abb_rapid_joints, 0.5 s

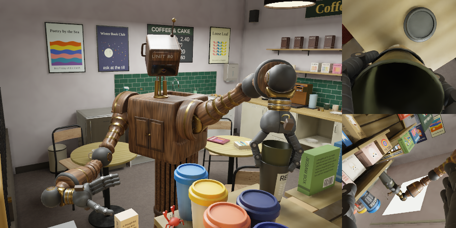R joints 52 -17 36 -97 110 25, 562 148 1189, -55 83 5, -74 -52 42, 126, tips 0 -76 145, 23 74 147, 0 74 147, -23 74 147. L joints -11 126 60 -52 88 -89, 473 701 1429, 15 5 -99, 43 -90 2, 71, tips 0 43 145, 23 -37 146, 0 -45 146, -23 -40 146. Torso joints 885. Camera 1221 856 1726, -81 -54 -22, -56 83 1
T_ROB_R: MoveAbsJ [52.1,-17.0,36.1,-97.2,110.0,25.1], vmax, fine, tool0;
T_ROB_R: g_MoveTo 126.1;
T_ROB_R: Set_thumb [0.0,-75.6,144.9];
T_ROB_R: Set_index [23.0,73.9,146.8];
T_ROB_R: Set_middle [0.0,74.4,146.8];
T_ROB_R: Set_ring [-23.0,73.7,146.8];
T_ROB_L: MoveAbsJ [-11.0,126.0,59.6,-52.4,88.3,-88.7], vmax, fine, tool0;
T_ROB_L: g_MoveTo 70.7;
T_ROB_L: Set_thumb [0.0,42.9,144.6];
T_ROB_L: Set_index [23.0,-37.5,146.4];
T_ROB_L: Set_middle [0.0,-45.5,146.5];
T_ROB_L: Set_ring [-23.0,-40.3,146.2];
Set_torso [884.9];

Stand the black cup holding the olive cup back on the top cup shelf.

T_ROB_R: MoveAbsJ [52.2,-17.0,36.0,-97.2,110.1,25.0], vmax, fine, tool0;
T_ROB_R: Set_thumb [0.0,-76.2,144.8];
T_ROB_R: Set_index [23.0,74.2,147.0];
T_ROB_R: Set_middle [0.0,73.8,147.1];
T_ROB_R: Set_ring [-23.0,74.0,147.0];
T_ROB_L: MoveAbsJ [-11.0,124.6,61.4,-54.7,86.9,-87.3], vmax, fine, tool0;
T_ROB_L: g_MoveTo 55.7;
T_ROB_L: Set_thumb [0.0,18.2,139.8];
T_ROB_L: Set_index [23.0,-23.1,144.4];
T_ROB_L: Set_middle [0.0,-30.9,145.5];
T_ROB_L: Set_ring [-23.0,-24.7,144.3];
